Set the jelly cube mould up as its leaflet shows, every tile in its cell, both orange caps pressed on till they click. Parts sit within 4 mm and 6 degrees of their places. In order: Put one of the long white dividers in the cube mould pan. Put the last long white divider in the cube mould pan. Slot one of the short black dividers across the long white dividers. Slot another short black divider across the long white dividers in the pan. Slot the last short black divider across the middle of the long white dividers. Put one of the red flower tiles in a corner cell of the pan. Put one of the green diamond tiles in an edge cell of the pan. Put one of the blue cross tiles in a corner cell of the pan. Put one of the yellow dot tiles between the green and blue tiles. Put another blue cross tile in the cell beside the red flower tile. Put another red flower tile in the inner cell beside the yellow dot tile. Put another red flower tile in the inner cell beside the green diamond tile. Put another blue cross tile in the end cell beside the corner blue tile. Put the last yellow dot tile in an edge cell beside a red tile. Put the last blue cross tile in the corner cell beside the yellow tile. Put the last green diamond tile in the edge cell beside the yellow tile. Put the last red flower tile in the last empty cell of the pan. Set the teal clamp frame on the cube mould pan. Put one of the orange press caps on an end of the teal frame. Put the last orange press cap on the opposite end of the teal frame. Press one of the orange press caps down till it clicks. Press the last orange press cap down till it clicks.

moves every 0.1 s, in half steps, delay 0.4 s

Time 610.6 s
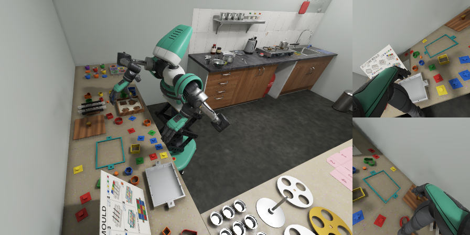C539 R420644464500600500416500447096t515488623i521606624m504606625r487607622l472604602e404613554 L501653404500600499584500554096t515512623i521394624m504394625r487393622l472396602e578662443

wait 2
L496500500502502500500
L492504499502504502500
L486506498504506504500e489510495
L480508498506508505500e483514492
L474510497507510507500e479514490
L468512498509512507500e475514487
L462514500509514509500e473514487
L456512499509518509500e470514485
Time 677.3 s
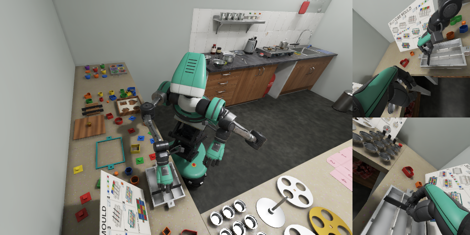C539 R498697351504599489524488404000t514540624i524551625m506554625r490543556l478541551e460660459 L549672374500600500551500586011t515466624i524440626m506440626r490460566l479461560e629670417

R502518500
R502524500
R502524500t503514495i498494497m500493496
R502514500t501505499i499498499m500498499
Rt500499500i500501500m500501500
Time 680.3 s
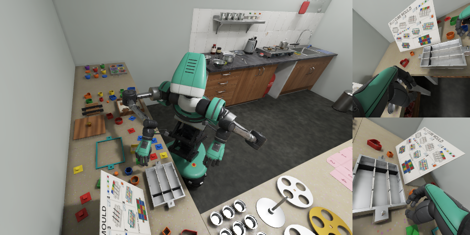C539 R465695389502599488468489406011t515533625i524560625m506560626r490540566l479539560e423654489 L549672374500600500551500586011t515466624i524440626m506440626r490460566l479461560e629670417

R427498582504536500500e482502570
R427500582502536500500e486504573
R427500582502536500500e490506573
R425500582504536500500e494506572
R425498582504536500500
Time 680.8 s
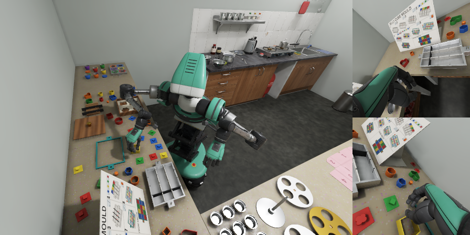C539 R444695412498599489439491422011t515533625i524560625m506560626r490540566l479539560e415654509 L549672374500600500551500586011t515466624i524440626m506440626r490460566l479461560e629671417

R427500582504536500500
R427498582502536500500
R425500582502536500500
R427500582504536500500
R427498580504536500500
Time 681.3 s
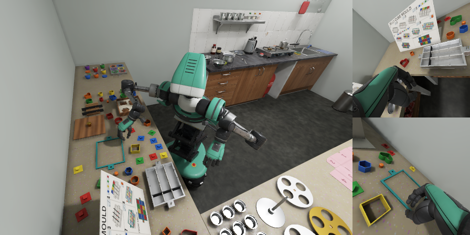C539 R424695434496600491416492446011t515533625i524560625m506560626r490540566l479539560e412656530 L549672374500600500551500586011t515466624i524440626m506440626r490460566l479461560e629671417

R427498580502536500500
R427500582502534500500
R427498582502534500500
R427498580502536500500
R427500580502536500500
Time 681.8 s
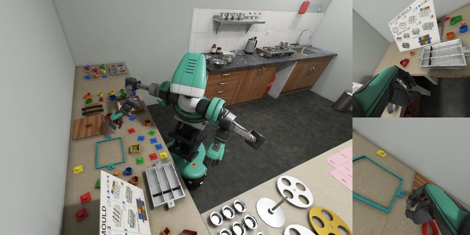C539 R404694457494600494403493478011t515533625i524560625m506560626r490540566l479539560e415660549 L549672374500600500551500586011t515466624i524440626m506440626r490460566l479461560e629671417

R427500580502536500500
R427498580502536500500
R427498580502536500500e512508523
R427498580502534500500e510510515 Le504496502
R427500580502534500500e507506513
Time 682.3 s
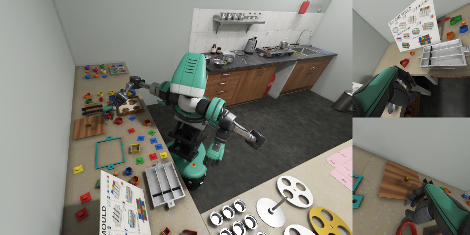C539 R383695479493600498401494511011t515533625i524560625m506560626r490540566l479539560e420663562 L549672374500600500551500586011t515466624i524440626m506440626r490460566l479461560e629671417

R429498581502536502500e503502506
R429500583502536502500
R427500580502536500500
R425498580502536500500
R427498580502534502500
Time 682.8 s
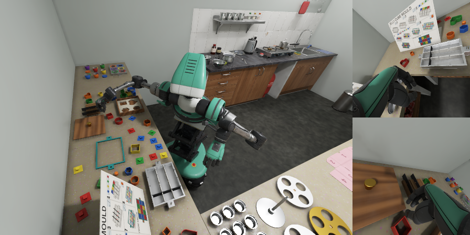C539 R363694501494600501410494543011t515533625i524560625m506560626r490540566l479539560e423664567 L549672374500600500551500586011t515466624i524440626m506440626r490460566l479461560e629670417

R427498580502534502500
R427498579502534502500
R427498575502534502500
R432498571504532502500
R448500553504524502500
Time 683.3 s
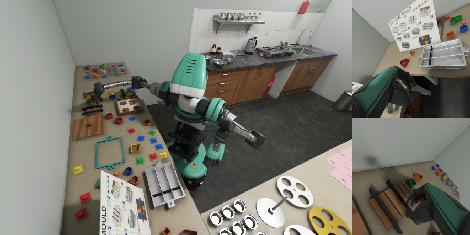C539 R343694524495600504429494570011t515533625i524560625m506560626r490540566l479539560e422664565 L549672374500600500551500586011t515466624i524440626m506440626r490460566l479461560e629670417

R468500533502514502500
R484498514500506502500
hold
hold
R500498498502500500500
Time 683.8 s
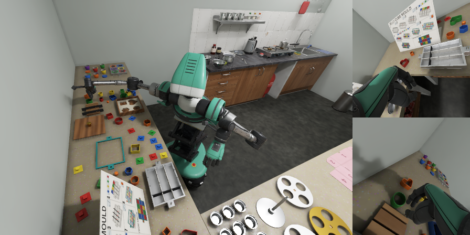C539 R325695544497600506453493588011t515533625i524560625m506560626r490540566l479539560e416662553 L549672374500600500551500586011t515466624i524440626m506440626r490460566l479461560e629670417

hold
hold
B501501500
R500500500 B506508500
B514520501
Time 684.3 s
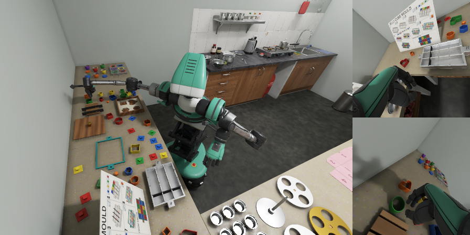C539 R323694546497600507456493589011t515533625i524560625m506560626r490540566l479539560e415661551 L549672374500600500551500586011t515466624i524440626m506440626r490460566l479461560e629670417

B522531502
B527537502
B526537501
B521530501
B512516501
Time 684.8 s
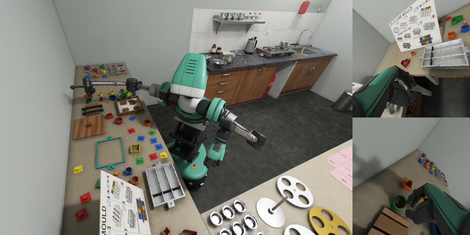C539 R324695543497600506456493589011t515533625i524560625m506560626r490540566l479539560e417661546 L551671371501600499551500586011t515466624i524440626m506440626r490460566l479461560e631670413

hold
hold
hold
hold
hold
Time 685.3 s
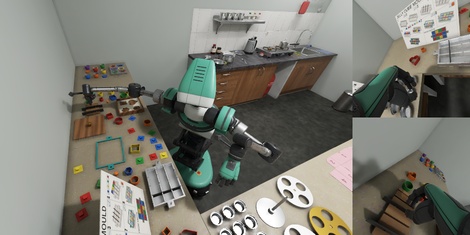C539 R334694520496600508455492589011t515533625i524560625m506560626r490540566l479539560e425661526 L561673350500600501551500586011t515466624i524440626m506440626r490460566l479461560e640670395

hold
L500498502
hold
hold
hold
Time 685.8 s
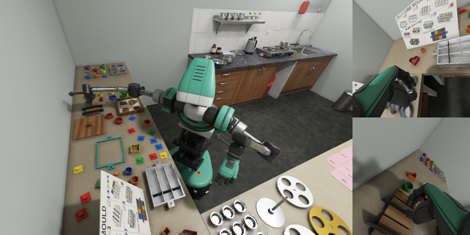C539 R333694522497600507455492589011t515533625i524560625m506560626r490540566l479539560e425661527 L560672351500600500551500586011t515466624i524440626m506440626r490460566l479461560e640670395

R500506498
R500516498
R502530500
R502538500
R500532502
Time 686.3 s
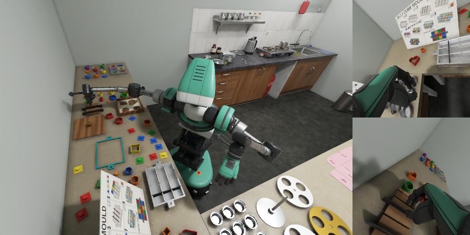C539 R333694522497600507455492589011t515533625i524560625m506560626r490540566l479539560e425661527 L560672352500600500551500586011t515466624i524440626m506440626r490460566l479461560e640670395

R500520500
R502510500
hold
hold
R500498500t500504500i500497500m500497500
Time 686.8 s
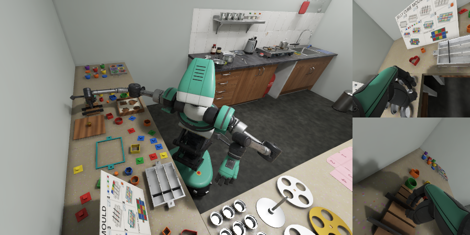C539 R333702522497600507455492589011t515533625i524560625m506560626r490540566l479539560e425663528 L560672352500600500551500586011t515466624i524440626m506440626r490460566l479461560e640670395

Rt500506500i500495500m500495500
Ri500495500m500495500
Rt500506500i500494500m500494500
R500496500t500505500i500494500m500495500 L502498500
R500482500t501506498i499497499m500497498 L511490505
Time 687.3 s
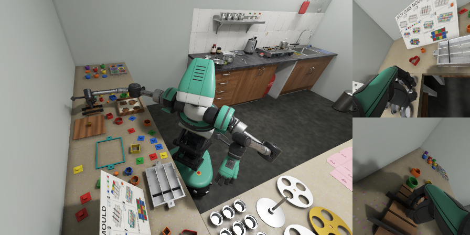C539 R333703522497600507455492589009t515535625i524559626m506559626r490540566l479539560e425663528 L560672352500600500551500586011t515466624i524440626m506440626r490460566l479461560e640670395

R500464498t502513495i498495497m500495496r500500497l501500497 L523480509
R509448493500494500500t502518492i497493496m500493495 L544466517
R518442486498488500500r500500497 L564452523
R531458477498478500500t502517493i498490496m499491496r500500497l501500497 L575442528
R542482466500468500500t502516494r500500497 L579438529e554422592
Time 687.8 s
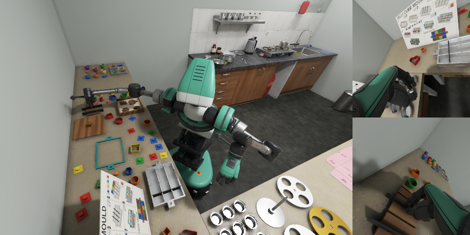C539 R333701522497600507455492589000t515539625i524554626m506554626r490540566l479539560e425663528 L562671352500600500551500586011t515466624i524440626m506440626r490460566l479461560e641670396

R549498459500464500500 L577436529502498502500e543440589
R551502457500464500500r500500497l500500498 L577438529e530464576
R553500456500462498500 L576442526
R553500456500462498500 L570446524
R553500456498462498500i498491497r500501498l500501498 L550460518
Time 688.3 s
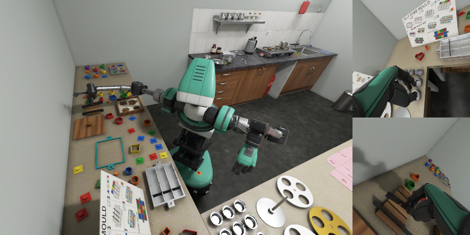C539 R340691515495600506439492578000t515541624i524554625m506554625r490540561l479539555e429662536 L580657359501600500551500586011t515466624i524440626m506440626r490460566l479461560e654654413

R551500455498462498500 L531476511
R549500455498462498500e519514526 L515488506
R551500455498462498500r499501499l500501499e520512522
R551498455498462500500e520508522
R551500455500462498500
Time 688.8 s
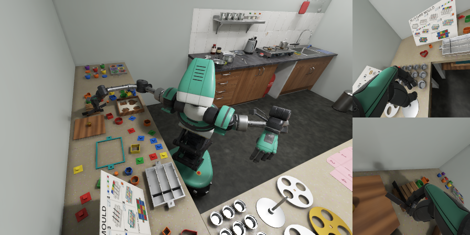C539 R355691503493600504415492552000t515541624i524554626m506554625r491540558l479540552e436664548 L597643365499600500550500587011t515466624i524440626m506440626r490460566l479461560e659649428

R551498455500462500500r500502499l500501500
R551500457500462500500
R551500457498462498500
R551500457498462498500
R551498455498462498500
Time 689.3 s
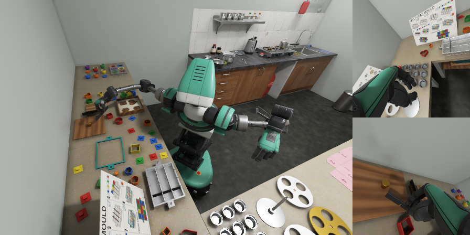C539 R369691490492600502402492519000t515541624i524553626m506554625r490541556l478541551e441666555 L598642366500600500550500587011t515466624i524440626m506440626r490460566l479461560e659649428

R551498455500462498500e506508505 L500500500
R551500457500462500500e506512505
R551500457498462500500
R549498457498462498500
R551500457500462498500
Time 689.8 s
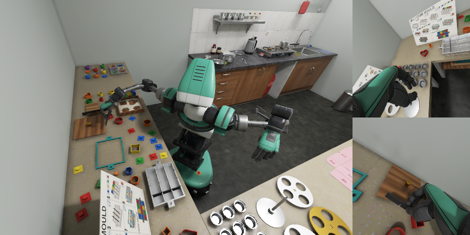C539 R383690478492600499402492483000t515541624i524553626m506554625r490543556l478542551e445667558 L598642366500600500550500587011t515466624i524440626m506440626r490460566l479461560e659649428

R551498455500462500500
R551498455498464498500
R551500455498464498500e491504491
R549500455500462500500e489504491
R549498455500462500500e485502486
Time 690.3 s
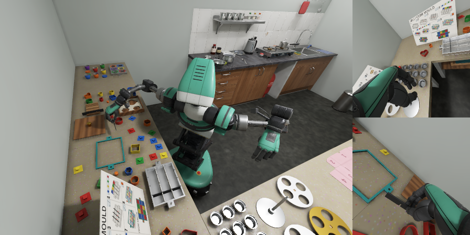C539 R397690466493600496414492449000t515541624i524553626m506554625r490543556l478542551e446668559 L598642366500600500550500587011t515466624i524440626m506440626r490460566l479461560e659648428

R551498457498462498500
R551498457498462498500
R551500457500462498500
R551500455500462500500
R549498455498462500500
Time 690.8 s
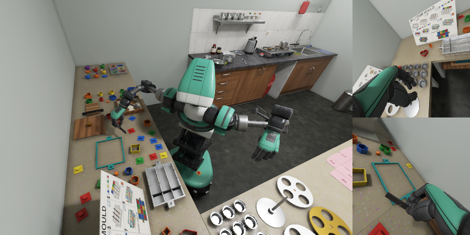C539 R411690453495600494438492422000t515541624i524553626m506554625r490543556l478542551e443668556 L598642366500600500550500587011t515466624i524440626m506440626r490460566l479461560e659649428

R549498455498462498500
R549498457500462498500
R551500457500462500500
R551500455498464500500
R549498457498464500500
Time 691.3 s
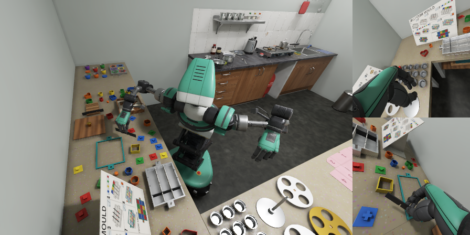C539 R425690441497600492469492405000t515541624i524553626m506554625r490543556l478542551e438666550 L598642366500600500550500587011t515466624i524440626m506440626r490460566l479461560e659649428

R545498461500466500500
R533498471500476500500
R520500482500484498500
R511500491
R502500498498498500500
